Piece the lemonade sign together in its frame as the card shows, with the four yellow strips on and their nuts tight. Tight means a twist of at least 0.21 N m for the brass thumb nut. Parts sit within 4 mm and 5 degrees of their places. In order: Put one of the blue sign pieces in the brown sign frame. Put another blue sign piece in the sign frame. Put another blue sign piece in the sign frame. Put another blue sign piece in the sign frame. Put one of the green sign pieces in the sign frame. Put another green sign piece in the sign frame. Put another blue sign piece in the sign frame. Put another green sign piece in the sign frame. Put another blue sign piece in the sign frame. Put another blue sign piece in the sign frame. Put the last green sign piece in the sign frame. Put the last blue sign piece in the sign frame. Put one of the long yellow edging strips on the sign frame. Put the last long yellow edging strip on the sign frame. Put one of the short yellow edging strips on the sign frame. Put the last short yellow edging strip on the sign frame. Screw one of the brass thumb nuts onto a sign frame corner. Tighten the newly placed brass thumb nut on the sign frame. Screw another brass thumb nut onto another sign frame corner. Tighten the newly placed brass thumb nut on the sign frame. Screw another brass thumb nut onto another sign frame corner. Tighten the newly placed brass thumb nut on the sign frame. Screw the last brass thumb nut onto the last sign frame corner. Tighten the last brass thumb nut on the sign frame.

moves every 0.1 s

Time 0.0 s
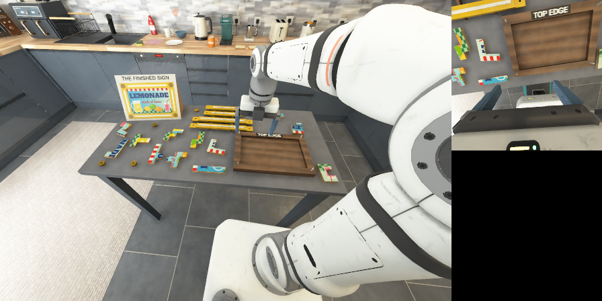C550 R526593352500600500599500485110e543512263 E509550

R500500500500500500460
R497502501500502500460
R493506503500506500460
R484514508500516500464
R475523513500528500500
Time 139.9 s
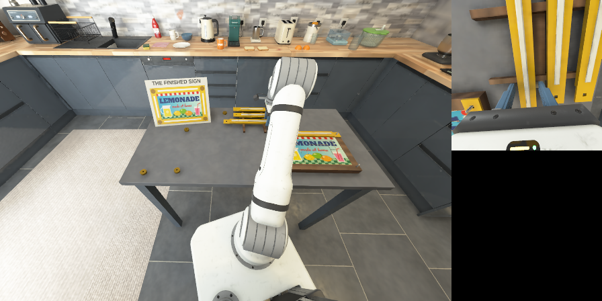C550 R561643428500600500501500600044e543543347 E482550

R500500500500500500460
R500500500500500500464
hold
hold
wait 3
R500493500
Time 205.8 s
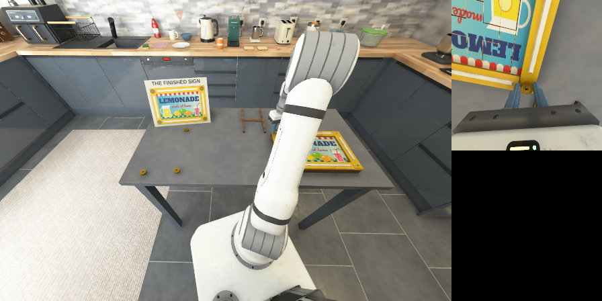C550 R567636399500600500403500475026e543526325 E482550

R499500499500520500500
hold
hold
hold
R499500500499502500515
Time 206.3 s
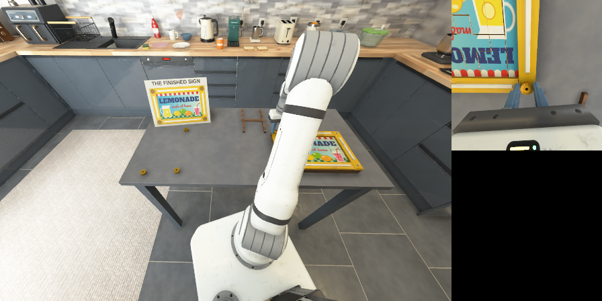C550 R567636399500600500400500492026e543526325 E482550

R499500500499501500508
R499500500500501500500
hold
hold
hold
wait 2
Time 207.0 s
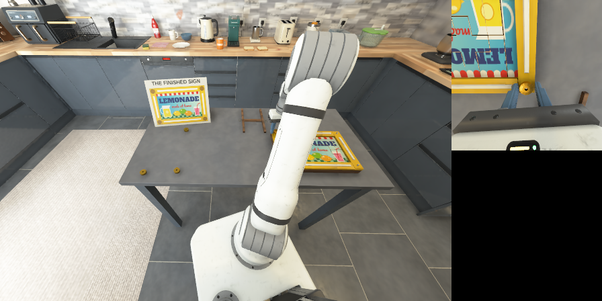C550 R567636399500600500400500493034e543526325 E482550

R501492500
R499485499500499500509
R492483496500497500500
R482486492500493500500
R467492485500484500500
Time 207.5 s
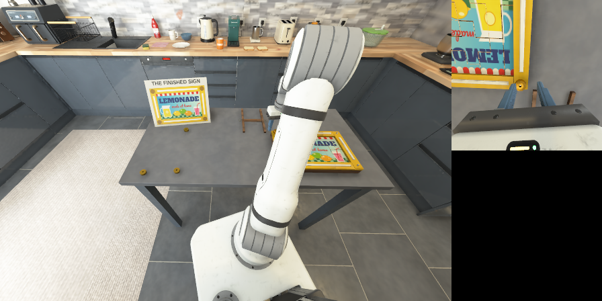C550 R562629397500600500401500485043e540524321 E482550

R454497479500476500500
R446499476500469500500
R444499474500464500500
R443500474500460501500
R442500473499457501500
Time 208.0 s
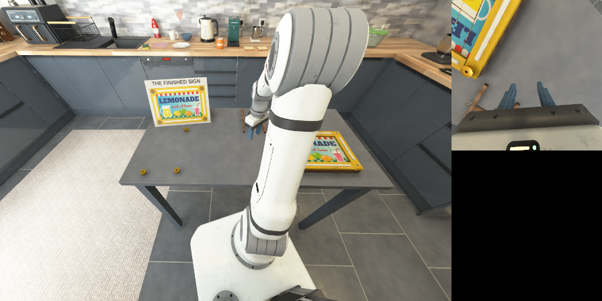C550 R532629383501600500430501428043e529517308 E482550

R442500474499455501500
R442500474500453501500
R442500473500452501500
R441500473499452500500
R441500474499452500500
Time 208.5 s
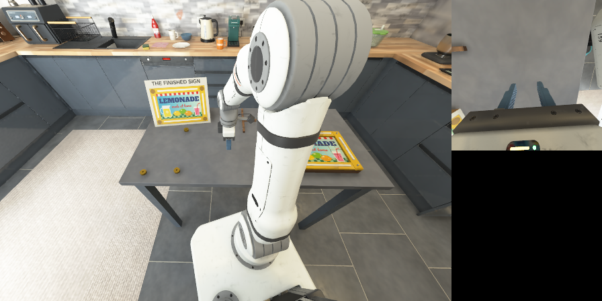C550 R501629369501600500511500401043e522514298 E482550

R442500475499452501500
R442500474499453501500
R441500474499455501500
R441500474499457501500
R442500474499459501500
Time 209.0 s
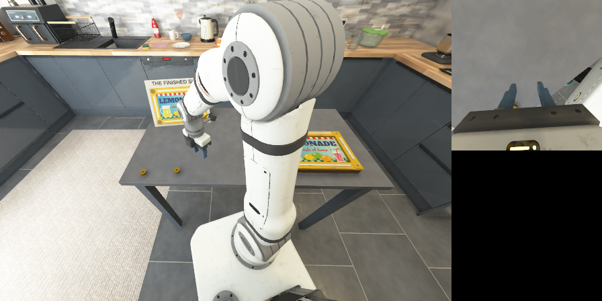C550 R470629354501600500581499442043e514514294 E482550

R442500475500463501500
R444501476500468501500
R453509480499476501500
R466516485499485501500
R480519492499493501500
